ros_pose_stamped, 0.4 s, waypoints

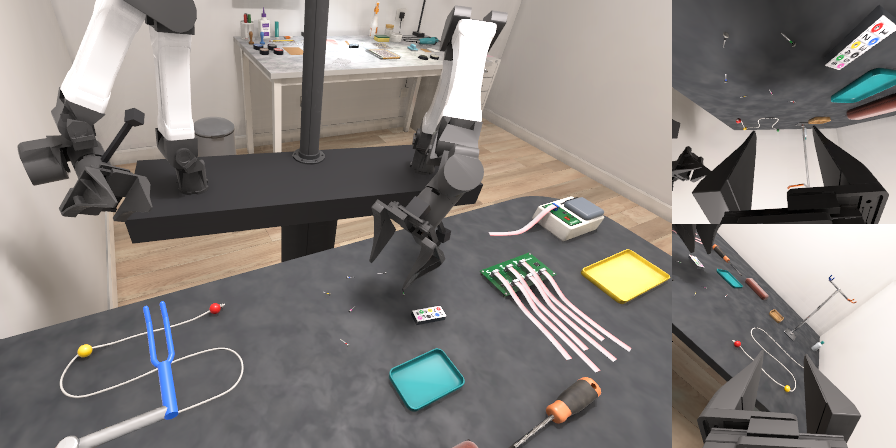R 278 -379 178, 91 35 -23, 41 -72 56, 54. L 432 32 92, 34 -72 -61, 90 44 -3, 75. Camera 815 -232 548, -72 28 -63, 29 95 9
right_pose: {position: {x: 0.2775, y: -0.3793, z: 0.1779}, orientation: {x: 0.690, y: 0.369, z: 0.618, w: 0.077}}
right_gripper: {position: 0.0540}
left_pose: {position: {x: 0.4317, y: 0.0317, z: 0.0918}, orientation: {x: 0.468, y: 0.766, z: -0.243, w: 0.367}}
left_gripper: {position: 0.0750}

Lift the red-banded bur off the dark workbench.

right_pose: {position: {x: 0.2964, y: -0.3552, z: 0.1734}, orientation: {x: 0.606, y: 0.510, z: 0.595, w: 0.133}}
right_gripper: {position: 0.0490}
left_pose: {position: {x: 0.4429, y: 0.0204, z: 0.0787}, orientation: {x: 0.494, y: 0.761, z: -0.230, w: 0.354}}
